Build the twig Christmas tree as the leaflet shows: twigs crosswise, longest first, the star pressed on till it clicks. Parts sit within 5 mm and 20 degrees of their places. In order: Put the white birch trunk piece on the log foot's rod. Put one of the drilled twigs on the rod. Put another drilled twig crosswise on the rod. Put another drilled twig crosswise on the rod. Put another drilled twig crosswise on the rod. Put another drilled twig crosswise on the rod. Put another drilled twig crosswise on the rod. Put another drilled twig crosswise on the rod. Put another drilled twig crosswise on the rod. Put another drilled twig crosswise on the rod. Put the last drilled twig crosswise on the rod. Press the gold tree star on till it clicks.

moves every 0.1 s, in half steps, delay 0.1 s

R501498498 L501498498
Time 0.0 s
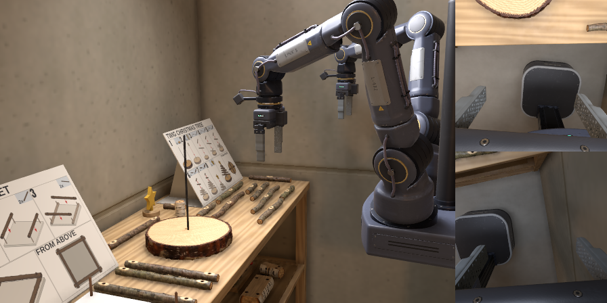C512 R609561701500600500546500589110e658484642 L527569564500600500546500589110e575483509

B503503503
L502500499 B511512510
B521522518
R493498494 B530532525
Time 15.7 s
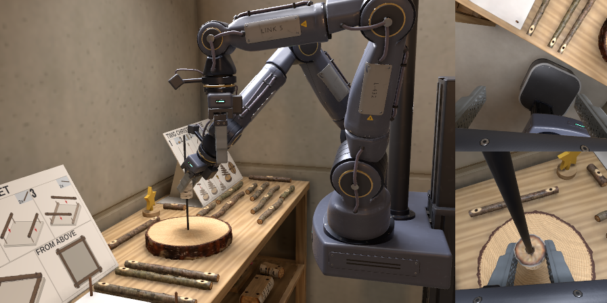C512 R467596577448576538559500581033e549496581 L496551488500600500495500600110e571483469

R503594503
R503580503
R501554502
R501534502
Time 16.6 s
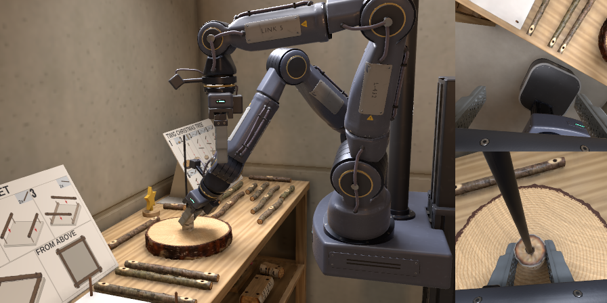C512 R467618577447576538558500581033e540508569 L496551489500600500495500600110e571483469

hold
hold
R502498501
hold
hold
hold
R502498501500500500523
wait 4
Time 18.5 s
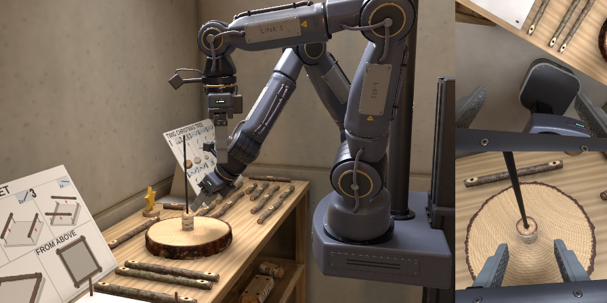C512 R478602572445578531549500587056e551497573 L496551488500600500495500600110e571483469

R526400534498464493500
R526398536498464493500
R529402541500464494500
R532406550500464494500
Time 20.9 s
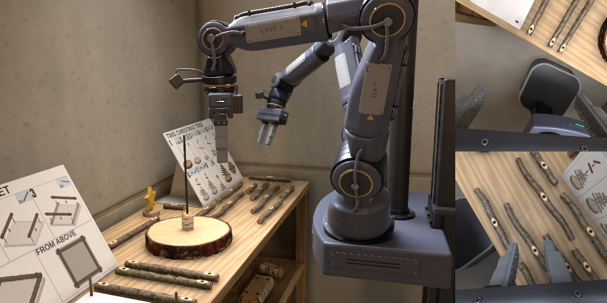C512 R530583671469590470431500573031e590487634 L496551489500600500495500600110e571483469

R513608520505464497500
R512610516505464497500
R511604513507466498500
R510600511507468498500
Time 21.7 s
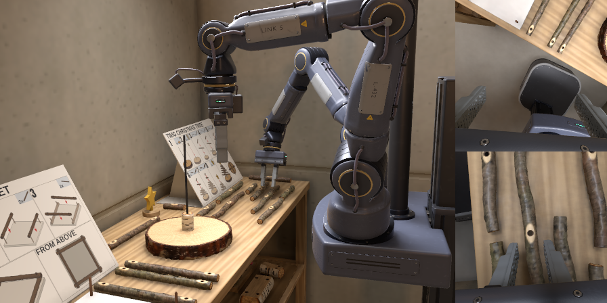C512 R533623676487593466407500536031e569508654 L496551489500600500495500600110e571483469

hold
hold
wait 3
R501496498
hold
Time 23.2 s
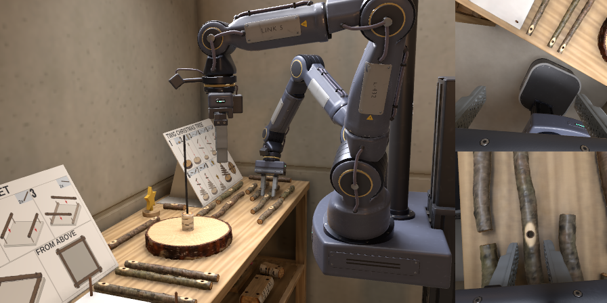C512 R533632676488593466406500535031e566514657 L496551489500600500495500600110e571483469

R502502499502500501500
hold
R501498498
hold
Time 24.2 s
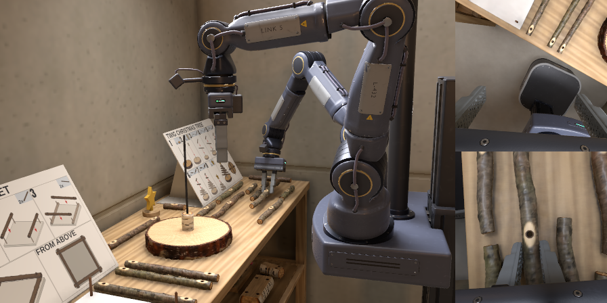C512 R533625675487594467406500535020e568509654 L496551489500600500495500600110e571483469

R470424426
R467432415e513450443
R465436412
R465434412
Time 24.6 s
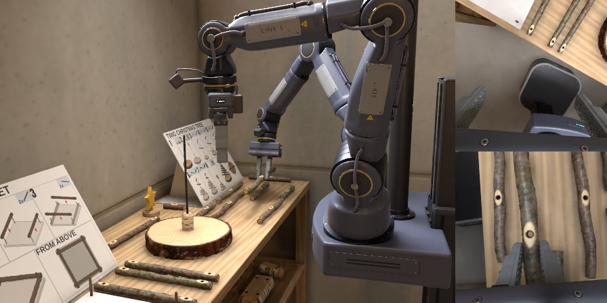C512 R527609660487594467406500535020e572497642 L496551489500600500495500600110e571483469

R467434415
R469432415
R471430416
R474430421
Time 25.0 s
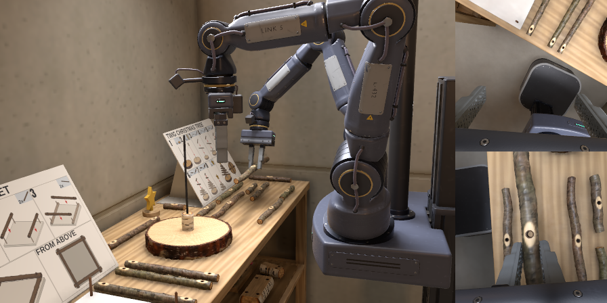C512 R519594641488594467406500535020e579488632 L496551489500600500495500600110e571483469

R472426418
R472426418
R470426418
R466428418
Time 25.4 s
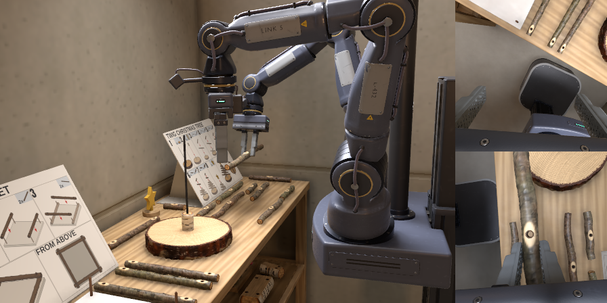C512 R513579624488594467406500535020e585484626 L496551489500600500495500600110e571483469

R458434423
R453436421
R446440422
R442444423
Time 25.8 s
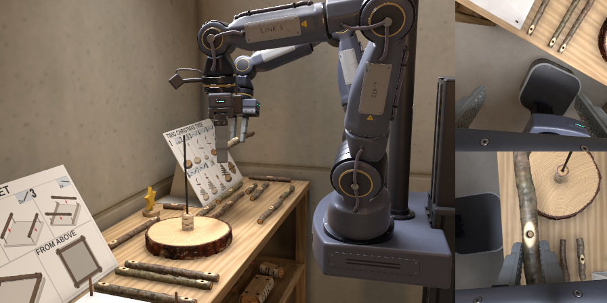C512 R502563604488594467406500535020e583483621 L496551489500600500495500600110e571483469

R437448425
R435450425e444506462
R436454429
R437456434
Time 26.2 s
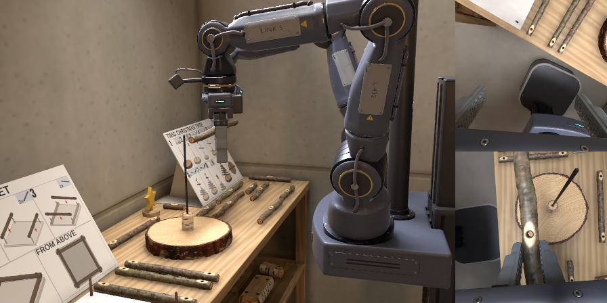C512 R488552588488594467406500535020e571484614 L496551489500600500495500600110e571483469

R446466446
R461476461
R480486480
R495494495
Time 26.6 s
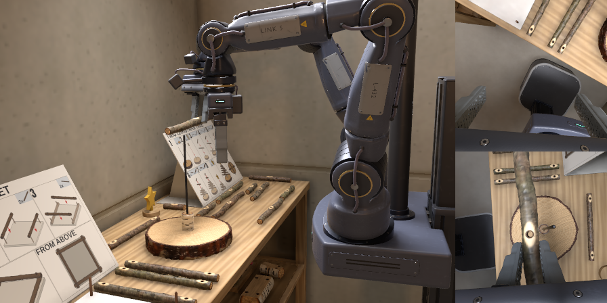C512 R478546578488594467406500535020e562487609 L496551489500600500495500600110e571483469

hold
hold
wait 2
R503498503
hold
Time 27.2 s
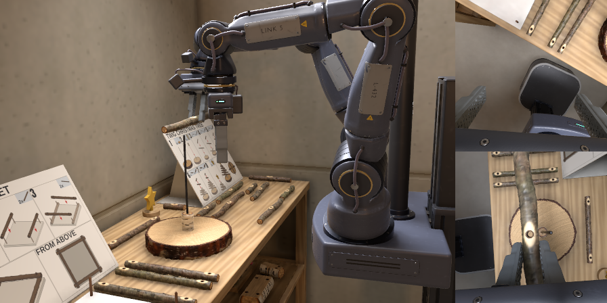C512 R477545577488593467406500535020e562487608 L496551489500600500495500600110e571483469

R503500503
hold
hold
hold
R481508507
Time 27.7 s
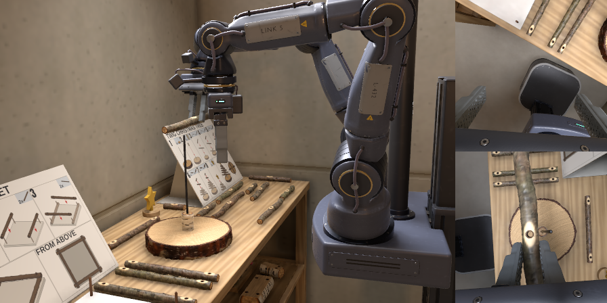C512 R477545577488593467406500535020e562487609 L496551489500600500495500600110e571483469

R463518515
R465528514
R481530507
R495526503
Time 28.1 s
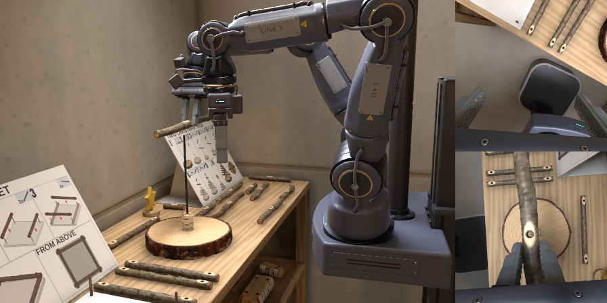C512 R470550579488594467406500534020e555491608 L496551489500600500495500600110e571483469

R501526502
R504540501
R504558501
R502580501
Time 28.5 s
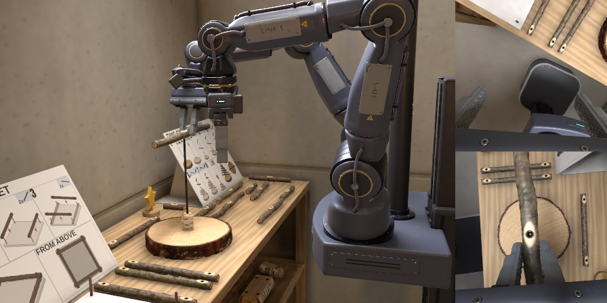C512 R470558580487593467406500535020e554492609 L496551489500600500495500600110e571483469

R502594501
R502600501
R504604501e469524498
R504602501e466526497
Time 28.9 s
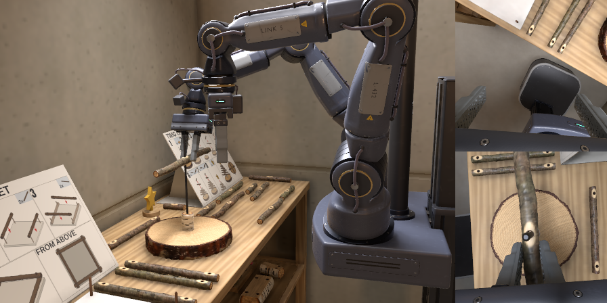C512 R470580580488593467406500535020e548496610 L496551489500600500495500600110e571484469

R502598501e463530500
R502594501e462534504
R502584501e465536505
R504566501e472530503
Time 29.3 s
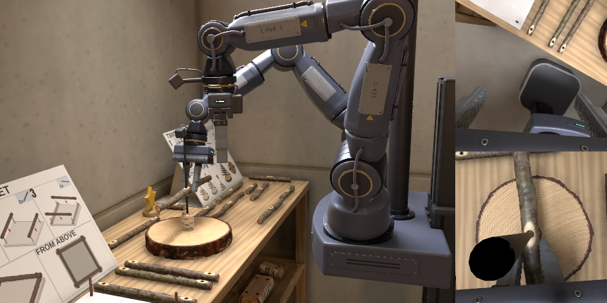C512 R470601580488593467406500535020e540503610 L496551489500600500495500600110e571483469

R504542501500500500518e481520501
R502520501
R502508501
hold
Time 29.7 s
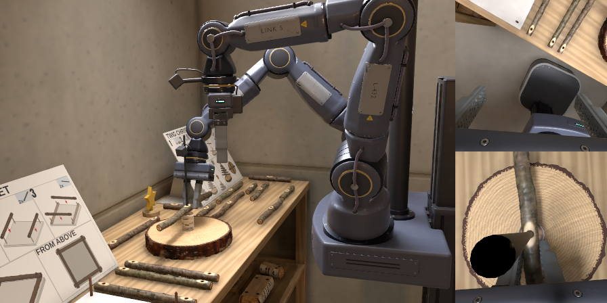C512 R470610580488594467406500535020e538506610 L496551489500600500495500600110e571483469

hold
hold
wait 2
R508470517
R517444538
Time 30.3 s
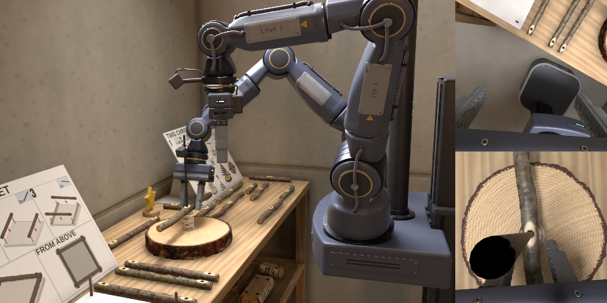C512 R470610580488594467406500535038e537506610 L496551489500600500495500600110e571483469

R528442565
R538460584
R539472601
R541486602
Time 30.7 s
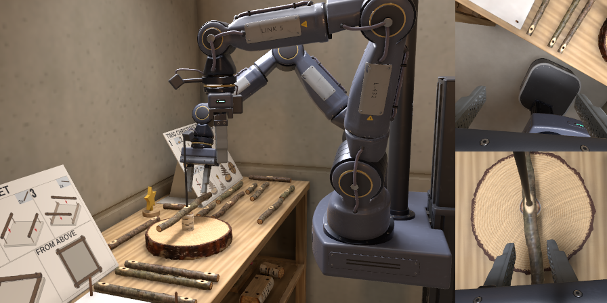C512 R475599593488593467406500535038e547500618 L496551489500600500495500600110e571483469

R541498602e532494544
R539508601500502500500e527500540
R539518603e520508542
R539524603e515514543
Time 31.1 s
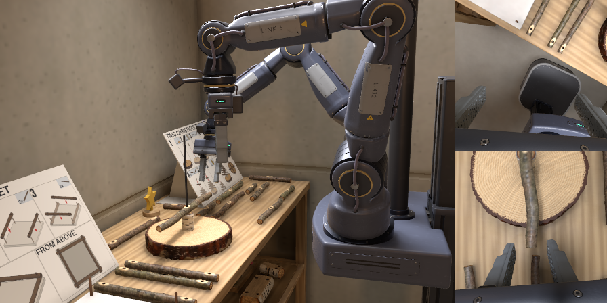C512 R484599618487593467407500535038e555499630 L496551489500600500495500600110e571484469

R537526603e511518544
R535530600e509520544
R538534599e507524543
R539540595e505530543
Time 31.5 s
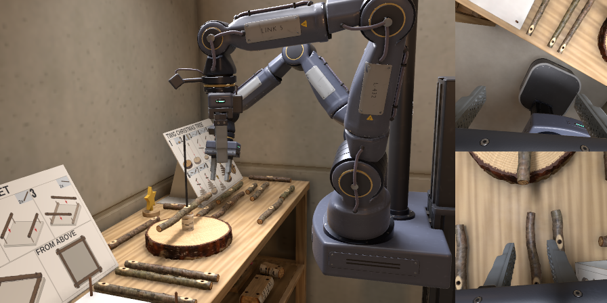C512 R492605640487593466406500535038e557503640 L496551489500600500495500600110e571483469

R537550588e501536544
R532558573500502500500e496540540
R521560545
R509550519
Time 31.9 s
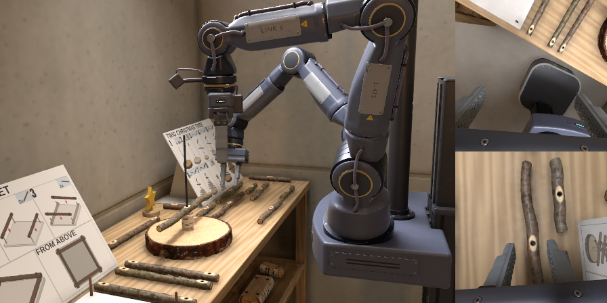C512 R498615656487593466407500536038e557509647 L496551489500600500495500600110e571483469

R504530507
hold
hold
hold
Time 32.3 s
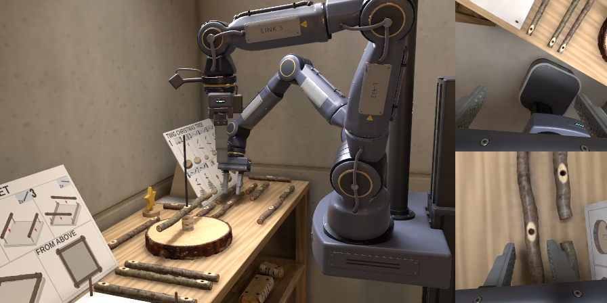C512 R499623659487593466407500536038e556514650 L496551489500600500495500600110e571484469

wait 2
R501498496
hold
R501498498
hold
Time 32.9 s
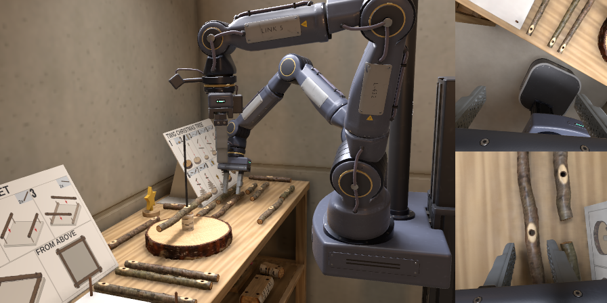C512 R499623659487593467407500536038e556513650 L496551489500600500495500600110e571484469

hold
R501516498500498500500
R499534498
R499542498500496500500
R500538500500496500462
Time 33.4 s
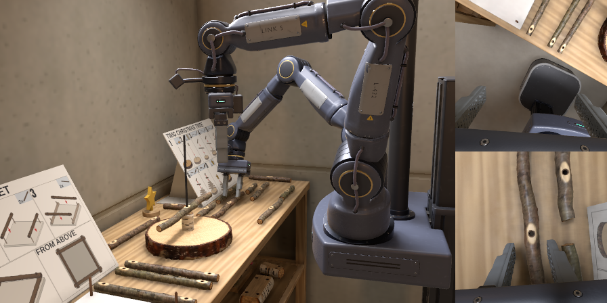C512 R499626658488593466406500535038e554516651 L496551489500600500495500600110e571484469

R500526500
R501512498
R502502499
hold
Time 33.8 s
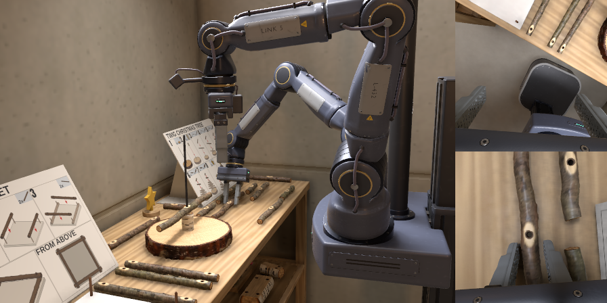C512 R499632659488593466406500534023e552520652 L496551489500600500495500600110e571484469

hold
hold
hold
R506466500
R513430499
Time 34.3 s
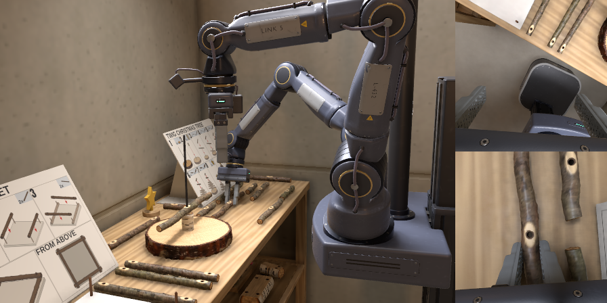C512 R499632658488593466406501534020e552520652 L496551489500600500495500600110e571484469

R532410498502500501500
R552410493
R553406481502508501500
R540406467502516499500e558426451
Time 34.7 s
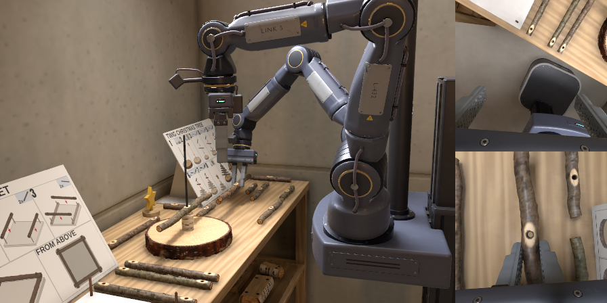C512 R508611657487594468407499536020e566503646 L496551489500600500495500600110e571484469

R516404455501524498500
R494404445498530499500
R480408441498534499500
R471408438498536499500
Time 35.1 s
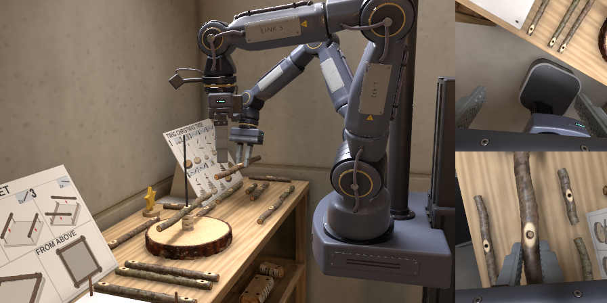C512 R509593648482594471415500552020e574493637 L496551489500600500495500600110e571483469

R466412439498536499500
R465414439499536502500
R464422434499538502500
R466430435499538502500
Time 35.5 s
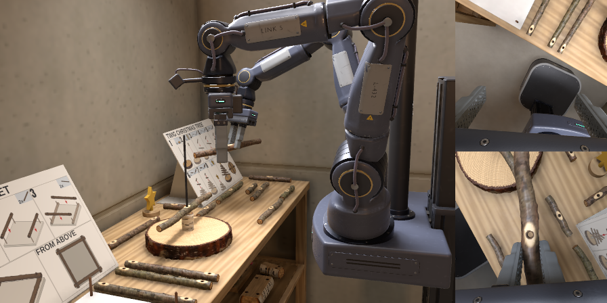C512 R500572632473594478435500576020e584485627 L496551489500600500495500600110e571483469

R465440437498538501500
R466446435498538501500
R466452433500538500500
R468456434500538500500
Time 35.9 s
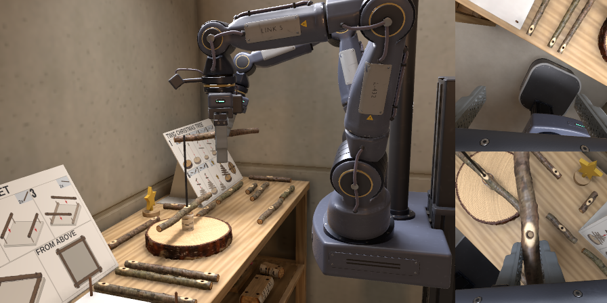C512 R493562620468594485456500590020e586483623 L496551489500600500495500600110e571483469

R470460434498538501500
R470464434498538501500
R470468434499540502500
R469472436499538502500
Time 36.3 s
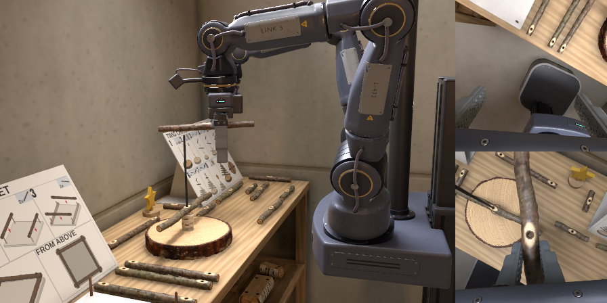C512 R485553604465593496488500599020e582481615 L496551489500600500495500600110e571483469

R472472435500538500500
R472476435500538500500e465500443
R472478435499538502500
R475480439499536502500
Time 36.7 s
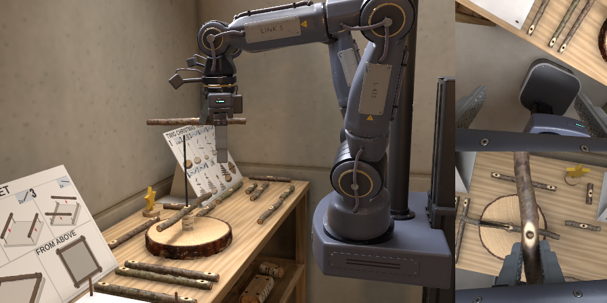C512 R478548589465593506516500599020e575481604 L496551489500600500495500600110e571483469

R480484449500532500500
R487490463500522500500
R493494480499512502500
hold
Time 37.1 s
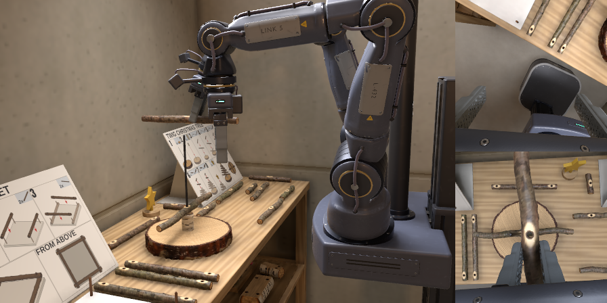C512 R475545581466593512534500594020e570483595 L496551489500600500495500600110e571483469

hold
hold
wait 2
R503498503
hold
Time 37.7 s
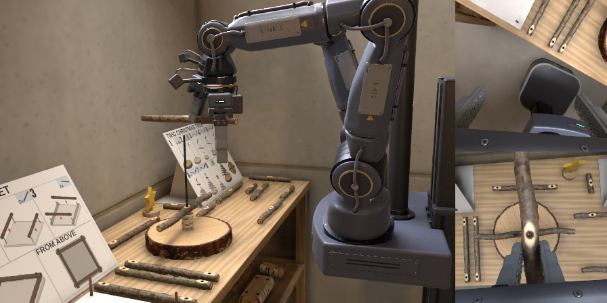C512 R475545581466593512534500594020e570483595 L496551489500600500495500600110e571483469

R503498503
hold
hold
R495510480
R488522460
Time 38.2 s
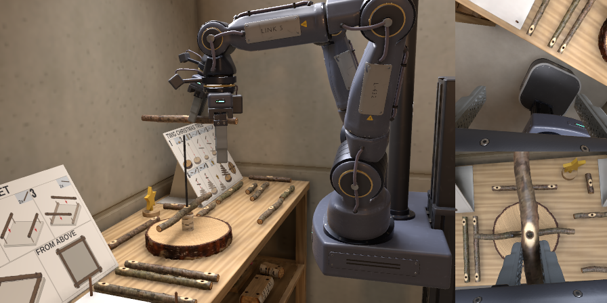C512 R474546581466593512534500594020e569483595 L496551489500600500495500600110e571483469

R489528464
R497530481
R501530496
R502532501
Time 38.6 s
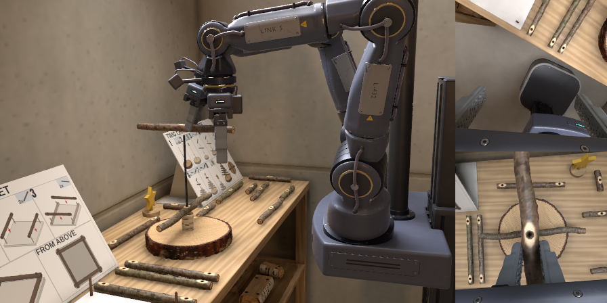C512 R472552574466593512534500594020e566485591 L496551489500600500495500600110e571483469

R502552501
R504574501
R503594503
R503606503
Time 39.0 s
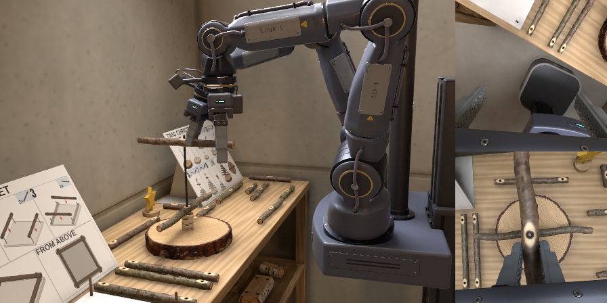C512 R472563574466593512534500594020e564486590 L496551489500600500495500600110e571483469

R504608501
R504608501
R502604501
R502590501
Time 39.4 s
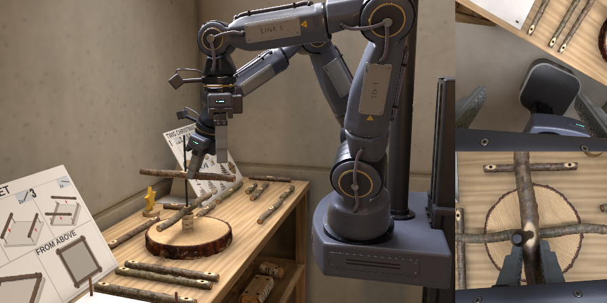C512 R472587574466593513534500594020e556490585 L496551489500600500495500600110e571483469

R504572501
R504548501500500500518
R504524501
R503508503
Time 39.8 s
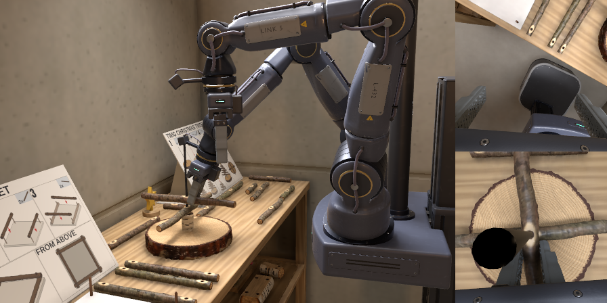C512 R472604574466593513534500594020e548496580 L496551489500600500495500600110e571483469

R502500501
hold
hold
hold
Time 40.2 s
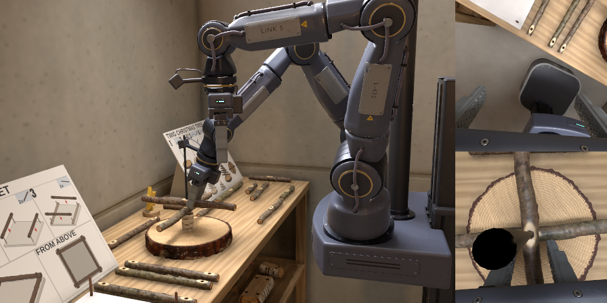C512 R472605574466593512534500594038e548497580 L496551489500600500495500600110e571483469

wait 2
R515470504500498500500
R526442511500494500500
R527442545500482500500
R522458580498472499500
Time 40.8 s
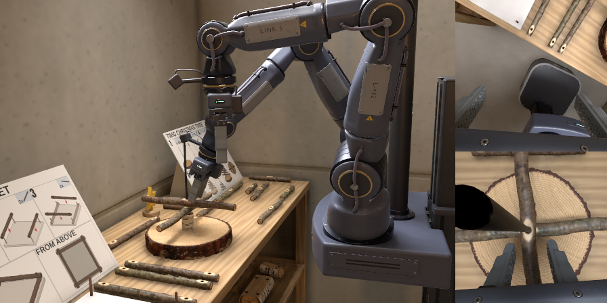C512 R475597576465593511530500595038e555491587 L496551488500600500495500600110e571483469

R516474602498466499500
R513480607500464500500
R515486605500466500500
R520492603500468500493
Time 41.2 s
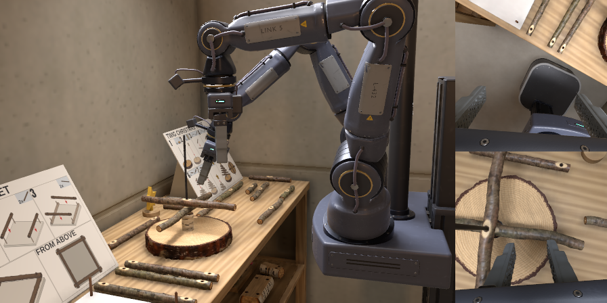C512 R478592597464593502505500600038e561488611 L496551489500600500495500600110e571483469

R522498605500468500500
R524502604500470500500
R527506602500472500500
R530510605502472501500
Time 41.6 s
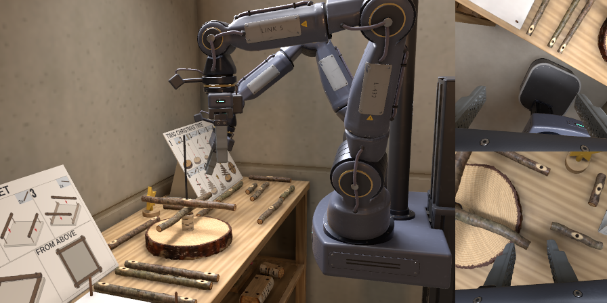C512 R482591617465593494485500599038e566490625 L496551489500600500495500600110e571483469

R529512603502474501500
R531514601500474500500
R531516603500474500500
R529520601500474500500
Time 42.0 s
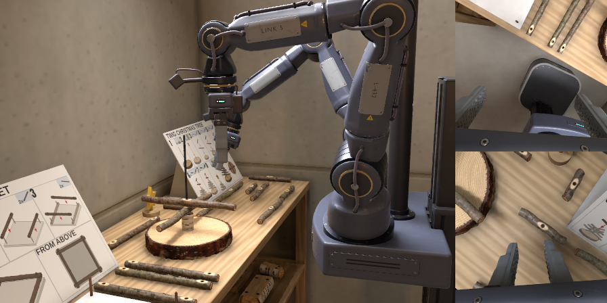C512 R488594640466593487465500594031e572494639 L496551489500600500495500600110e571483469

R527522600500472500500
R529524603500468500500
R525526600502466501500
R524530597502464501500
